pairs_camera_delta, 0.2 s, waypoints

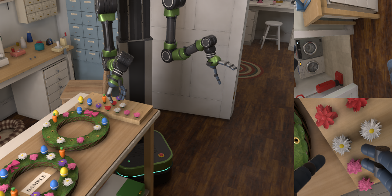R -173 6 1715, 0 89 46, 75 -31 59, 51, tips 0 -35 145, 12 34 147, -12 34 147. L 490 -142 1851, 60 76 -24, -41 55 73, 126, tips 0 75 145, 12 -74 147, -12 -74 147. Base. Camera 1795, 0 -88 -47

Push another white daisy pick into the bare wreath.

R: position x=+27 y=-20 z=+51 rotation rx=+0.3 ry=-0.1 rz=-0.2 grip=-1 thumb thumb_x=+0 thumb_y=+1 thumb_z=+0 index index_x=+0 index_y=+0 index_z=+0 middle middle_x=+0 middle_y=+0 middle_z=+0 | L: position x=+0 y=+0 z=+0 | base forward=+0 left=+0 turn_left=+0.0
